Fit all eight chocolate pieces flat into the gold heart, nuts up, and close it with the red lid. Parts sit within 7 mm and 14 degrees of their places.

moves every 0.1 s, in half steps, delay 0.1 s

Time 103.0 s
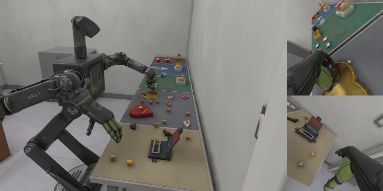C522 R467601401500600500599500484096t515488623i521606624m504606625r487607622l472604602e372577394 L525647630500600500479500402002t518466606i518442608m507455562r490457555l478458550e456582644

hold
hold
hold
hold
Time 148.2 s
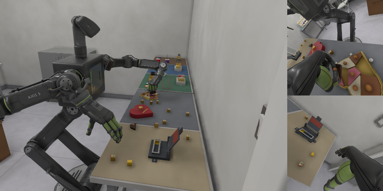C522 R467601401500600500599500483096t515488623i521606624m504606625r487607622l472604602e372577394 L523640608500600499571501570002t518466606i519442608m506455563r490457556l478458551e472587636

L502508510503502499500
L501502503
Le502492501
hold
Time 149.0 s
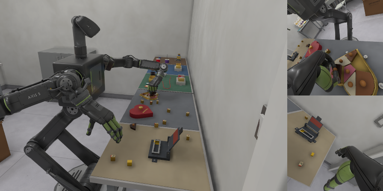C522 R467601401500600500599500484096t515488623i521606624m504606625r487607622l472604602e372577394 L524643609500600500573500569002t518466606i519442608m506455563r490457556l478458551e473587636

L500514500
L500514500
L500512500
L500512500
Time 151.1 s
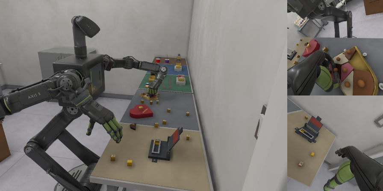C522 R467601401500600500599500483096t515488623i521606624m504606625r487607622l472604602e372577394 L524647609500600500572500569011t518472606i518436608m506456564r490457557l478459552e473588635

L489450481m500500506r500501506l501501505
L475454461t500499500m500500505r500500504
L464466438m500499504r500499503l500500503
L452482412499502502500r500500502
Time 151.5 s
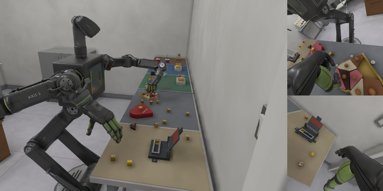C522 R467601401500600500599500484096t515488623i521606624m504606625r487607622l472604602e372577394 L520638603501600501572499569012t517473606i517434607m506457572r490459563l479461557e471586637

L445494393l500500502
L445498381r500501501e506502496
L445500375r500501501
L450500375497502501500
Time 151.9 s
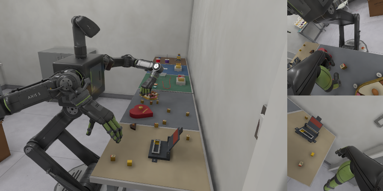C522 R467601401500600500599500483096t515488623i521606624m504606625r487607622l472604602e372577394 L508637579500600501573499568012t518472606i517434607m506456574r490460565l478461559e470586638

L456500376
L461498374
L464498373499502502500e566530439
L469498371e572526426
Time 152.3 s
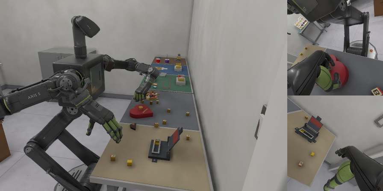C522 R467601401500600500599500484096t515488623i521606624m504606625r487607622l472604602e372577394 L499637552500600500574500568012t518472606i517434607m506456574r490460566l478461560e480591630

L474498371498502499500e572524413
L479498370e568524402
L483500371e561520394
L488504374
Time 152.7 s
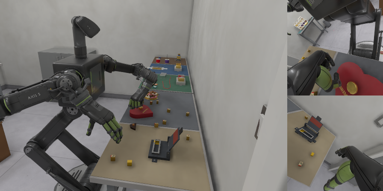C522 R467601401500600500599500483096t515488623i521606624m504606625r487607622l472604602e372577393 L494637523500600501575500566012t518472606i517434607m506456574r490460566l478461560e496597611

L492510380497502501500
L496524400
L499534424
L501532456
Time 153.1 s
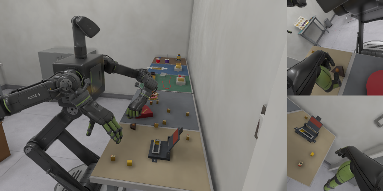C522 R468601401500600500599500483096t515488623i521606624m504606625r487607622l472604602e372577394 L492641499500600500575500566012t518472606i517434607m506456574r490460566l478461560e505601587

L501522480
L500510496
hold
hold
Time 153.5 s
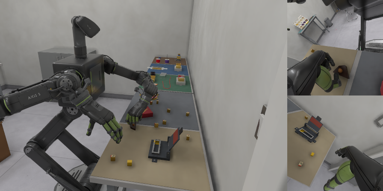C522 R468601401500600500599500484096t515488623i521606624m504606625r487607622l472604602e372577393 L492645494500600500575500566012t518472606i517434607m506456574r490460566l478461560e505604581

L499506506
L498514508
L496516509
L496514507
L497512505
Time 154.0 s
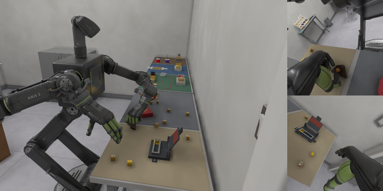C522 R468601401500600500599500484096t515488623i521606624m504606625r487607622l472604602e372577393 L492647495500600500575500566012t518472606i517434607m506456574r490460566l478461560e504605582

L499510502
hold
hold
hold
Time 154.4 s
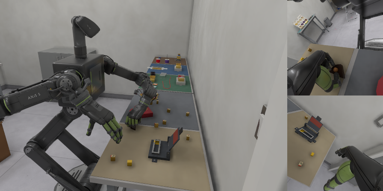C522 R467601401500600500599500484096t515488623i521606624m504606625r487607622l472604602e372577393 L491650495500600500575500566012t518472606i517434607m506456574r490460566l478461560e503606583

L501500503t500495500i501505500
hold
Li501505500
Lt500498500i500505500
Li500505500
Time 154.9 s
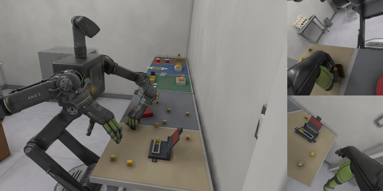C522 R467601401500600500599500483096t515488623i521606624m504606625r487607622l472604602e372577393 L491650496500600500575500566005t518468606i518439607m506456574r490460566l478461560e503606583

Li499500500
Lt500500499i500501499
L499500502t501498498i501503498m500500497r500499498l501500498
Lt501496497i501505497r500500497
Lt500496498m500500497r500500497l501500497
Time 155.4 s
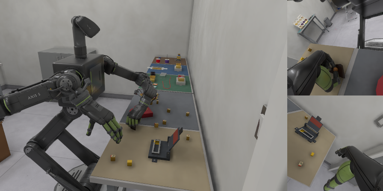C522 R467601401500600500599500483096t515488623i521606624m504606625r487607622l472604602e372577393 L491650496500600500575500566003t518467606i518441607m506456573r490460565l479461559e503606583

L499496502t500495499i501506498m500500497r500500497
L499488502m500500497r500500497l501500498
L500478504m500500497r500500497l500500498
L506460514500494500500t500494498i501506497m500500497r500500497l500500498e509474513
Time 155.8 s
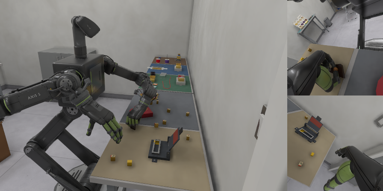C522 R467601401500600500599500484096t515488623i521606624m504606625r487607622l472604602e372577393 L491649496500600500575500566002t518466606i519442608m506456569r490460561l479461556e503606583

L513444529500486500500
L521442553500474500500m500500497r500499498l500499498
L529448577500464500500
L538464599502452501500
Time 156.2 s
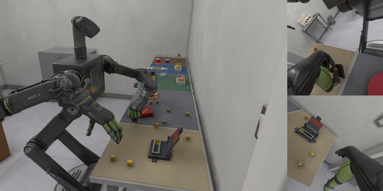C522 R468601401500600500599500484096t515488623i521606624m504606625r487607622l472604602e372577393 L494639502500600500568500574002t517466606i519442608m506456565r490460558l479460553e504600591

L541482616502442501500m500499498r499499498l500499498
L540494622500438500500
L539498624499438502500e406466623
L537500625500438500500r500498499l500499500e397456610
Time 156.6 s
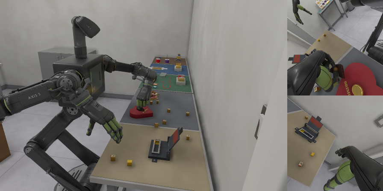C522 R468601401500600500599500484096t515488623i521606624m504606625r487607622l472604602e372577393 L503634525500600500532500595002t517466606i519442608m506455563r490459556l478459551e491595618

L532500625502438501500e390454597
L527500627502436501500e387444580
L525500626500438500500
L522500627500438500500
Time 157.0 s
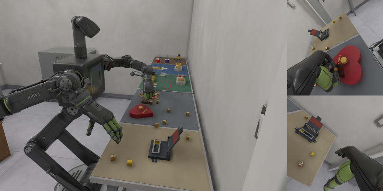C522 R467601401500600500599500483096t515488623i521606624m504606625r487607622l472604602e372577394 L509634553500600500485500599002t517466606i519442608m506455563r490457556l478458551e467585639

L518500627502438501500
L514500627502438501500
L512500626500438500500
L509500627500438500500
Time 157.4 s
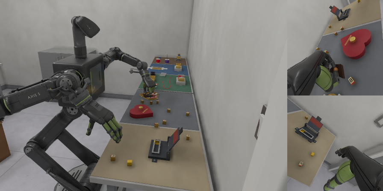C522 R467601401500600500599500483096t515488623i521606624m504606625r487607622l472604602e372577393 L513634577500600500446500584002t517466606i519442608m506455563r490457556l478458551e444571647

L506500628502436501500
L502504623502440501500
L499514615502444501500e454472493
L498526595500454500500
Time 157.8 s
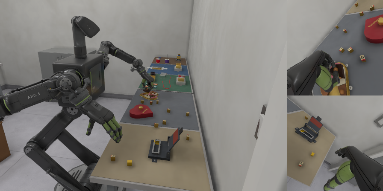C522 R467601401500600500599500484096t515488623i521606624m504606625r487607622l472604602e372577393 L514634608500600500411500545002t517466606i519442608m506455563r490457556l478458551e428560647

L499534571500466500500
L499530544502478501500
L498522521502488501500
hold
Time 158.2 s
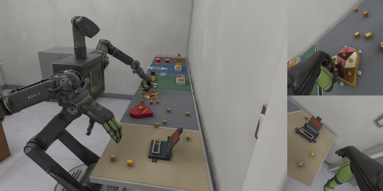C522 R467601401500600500599500484096t515488623i521606624m504606625r487607622l472604602e372577393 L513641625500600499402500519002t517466606i519442608m506455563r490457556l478458551e425558646

hold
hold
L503500499
hold
L503506499500496500500
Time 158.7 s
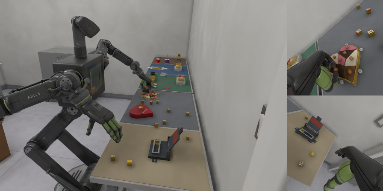C522 R467601401500600500599500484096t515488623i521606624m504606625r487607622l472604602e372577393 L513642626500600500401500517002t517466606i519442608m506455563r490457556l478458551e425558646

L503510499500492500500
L504514497
L504514497
L503514499
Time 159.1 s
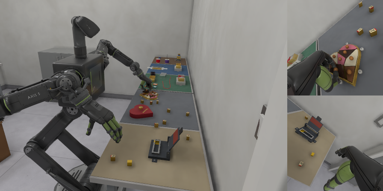C522 R467601401500600500599500484096t515488623i521606624m504606625r487607622l472604602e372577393 L513644626500600500401500514002t517466606i519442608m506455563r490457556l478458551e426559647

L502514501
L502512501
L501510498
L501510498
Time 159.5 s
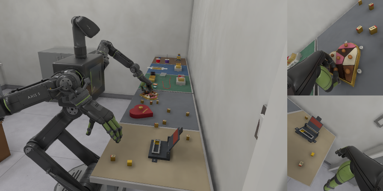C522 R467601401500600500599500483096t515488623i521606624m504606625r487607622l472604602e372577393 L513647626500600500401500514002t517466606i519442608m506455563r490457556l478458551e427560647

L503508499
hold
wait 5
Lt502495498i501505498
L500498500t500498499i500502499
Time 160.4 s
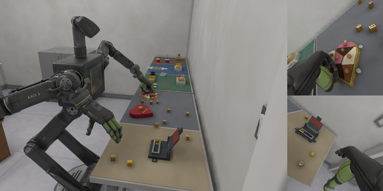C522 R467601401500600500599500484096t515488623i521606624m504606625r487607622l472604602e372577393 L513649626500600500401500514002t517466606i519442608m506455563r490457556l478458551e428560647

Lt500501500i500499500
L503496499t500503500i500497500
L504490497t500505500i500496500
L501480494500502500500t498514499i498485499m500501504r500502504l501502502
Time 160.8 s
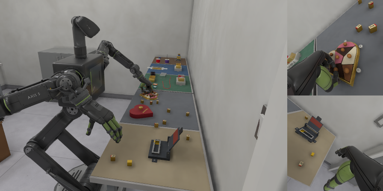C522 R467601401500600500599500484096t515488623i521606624m504606625r487607622l472604602e372577393 L513648626500600500401500514005t518468606i518440608m506455563r490457556l478458551e428560647

L500464482500510500500t499511500m500501506l500501503
L498452468500522500500m500500506r500502507l501502505
L492454447500538500500m500500506l500501504
L490464429500550500500m500500505r500500504l500500502
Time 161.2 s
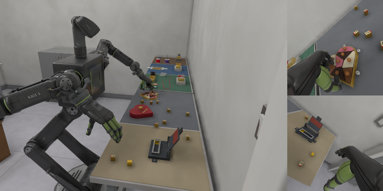C522 R467601401500600500599500483096t515488623i521606624m504606625r487607622l472604602e372577393 L513641622500600500402500522024t516480606i517426607m506456568r490459560l478460555e426557646

L490478415500560500500m500501504r500500502l500500502
L490492406500566500500m500500502r500500502
L490498402500570500500r500500502
L488500401500570500500l501500501
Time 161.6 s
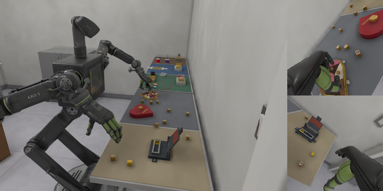C522 R467601401500600500599500484096t515488623i521606624m504606625r487607622l472604602e372577393 L510636604500600500420500561024t517480606i517425607m506457574r490460565l478460558e428560647

L489500403500568500500
L488500403500568500500
L488498403500568500500l500501501
L488498403500568500500
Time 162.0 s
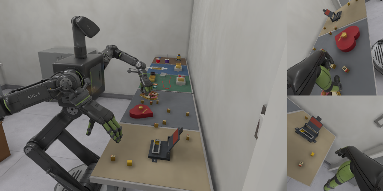C522 R467601401500600500599500484096t515488623i521606624m504606625r487607622l472604602e372577393 L507636583500600500462500592024t517480606i517425607m506456574r490459566l479460559e442570648

L489500403500568500500
L489500403499568502500e607554459
L489498405499566502500
L488498407500564500500
